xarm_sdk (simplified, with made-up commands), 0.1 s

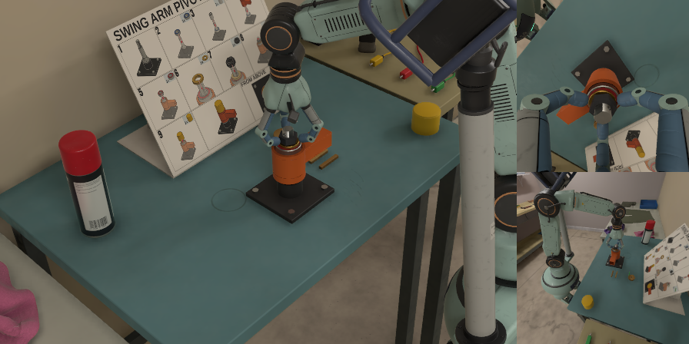R 379 186 151, 0 -1 -100, 93 36 0, 45, tips 0 -30 132, 26 15 133, -26 15 132. Base. Camera -506 1112 1104, 56 -53 -63, -72 -70 -5
arm.set_servo_cartesian([378.8, 185.8, 151.0, -179.9, 0.7, 111.1])
arm.set_gripper_position(267)
arm.move_thumb(0.0, -30.4, 132.4)
arm.move_index(26.4, 15.1, 132.6)
arm.move_middle(-26.2, 14.9, 132.5)
base.move(0.0, 0.0, 0.0)

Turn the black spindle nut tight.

arm.set_servo_cartesian([378.8, 185.8, 151.8, -179.9, 0.2, 138.2])
arm.set_gripper_position(268)
arm.move_thumb(0.0, -30.7, 132.4)
arm.move_index(26.5, 15.0, 132.6)
arm.move_middle(-26.8, 15.1, 132.5)
base.move(0.1, 0.1, 0.0)
